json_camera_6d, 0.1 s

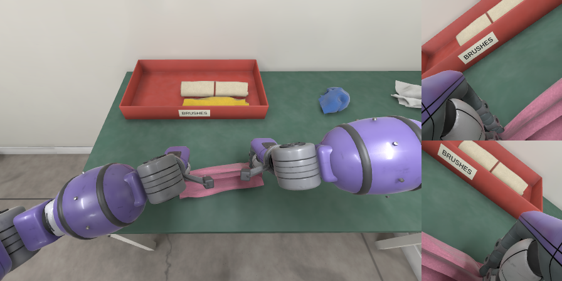R 126 73 533, 0 59 81, -3 -81 59, 0, tips 14 44 124, 22 50 125, 6 53 126, -13 47 122. L -76 95 542, 0 59 81, 5 81 -59, 0, tips 14 -40 124, 22 -49 125, 5 -51 124, -13 -47 122. Base. Head 0 54. Camera 549, 0 -59 -81
{"right": {"position": [0.126, 0.073, 0.533], "rotation": [-0.999, 0.024, -0.021, -0.032, -0.807, 0.590], "gripper": 0.000, "thumb": [0.014, 0.044, 0.124], "index": [0.022, 0.050, 0.125], "middle": [0.006, 0.053, 0.126], "ring": [-0.013, 0.047, 0.122]}, "left": {"position": [-0.076, 0.095, 0.542], "rotation": [0.999, -0.043, 0.032, 0.054, 0.808, -0.587], "gripper": 0.000, "thumb": [0.014, -0.040, 0.124], "index": [0.022, -0.049, 0.125], "middle": [0.005, -0.051, 0.124], "ring": [-0.013, -0.047, 0.122]}, "base": [0.000, 0.000, 0.000], "head": [0.001, 0.944]}

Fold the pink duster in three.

{"right": {"position": [0.126, 0.074, 0.533], "rotation": [-0.999, 0.024, -0.021, -0.032, -0.807, 0.590], "gripper": 0.000, "thumb": [0.021, 0.081, 0.102], "index": [0.019, 0.029, 0.114], "middle": [0.005, 0.040, 0.119], "ring": [-0.013, 0.048, 0.122]}, "left": {"position": [-0.080, 0.084, 0.533], "rotation": [0.999, -0.031, 0.022, 0.038, 0.808, -0.588], "gripper": 0.000, "thumb": [0.021, -0.077, 0.103], "index": [0.018, -0.027, 0.114], "middle": [0.005, -0.041, 0.119], "ring": [-0.013, -0.047, 0.122]}, "base": [0.000, 0.000, 0.000], "head": [-0.001, 0.944]}
